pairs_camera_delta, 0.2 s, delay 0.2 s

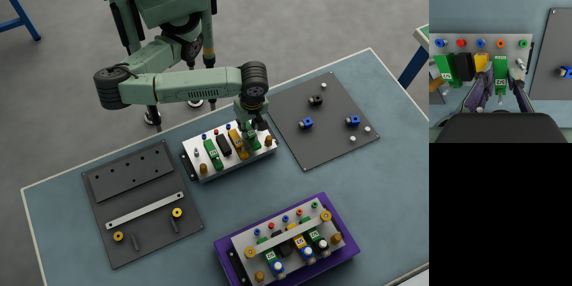R 103 -47 1198, 2 45 89, 91 -38 17, 25. Base. Camera 1149, -2 -44 -90

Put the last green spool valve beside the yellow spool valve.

position x=+0 y=+5 z=+8 rotation rx=+0.1 ry=+0.0 rz=+0.0 grip=-25 | base forward=+0 left=+0 turn_left=+0.0
